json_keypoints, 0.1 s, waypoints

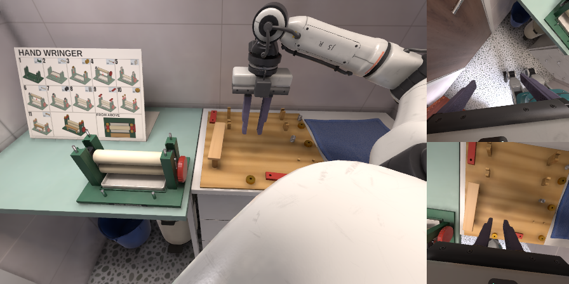R 334 -451 999, 0 1 -100, -77 -63 0, 31. L 335 286 1177, 0 0 -100, 0 -100 0, 128. Base. Head -48 42. Camera 126 -62 1334, 50 -55 -67, -74 -67 0
{"right": {"points": [334.0, -451.9, 1118.7, 353.4, -434.8, 998.8, 314.0, -467.1, 998.6]}, "left": {"points": [335.0, 285.9, 1296.5, 335.3, 211.6, 1176.7, 335.1, 359.6, 1176.3]}, "base": [0.0, 0.0, 0.000], "head": [-0.831, 0.734]}

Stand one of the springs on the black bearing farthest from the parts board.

{"right": {"points": [312.8, -498.0, 1101.8, 332.6, -481.6, 981.8, 293.3, -514.0, 981.7]}, "left": {"points": [335.2, 286.0, 1296.6, 335.5, 211.9, 1176.7, 335.3, 359.9, 1176.5]}, "base": [-0.2, -0.1, -0.001], "head": [-0.821, 0.735]}
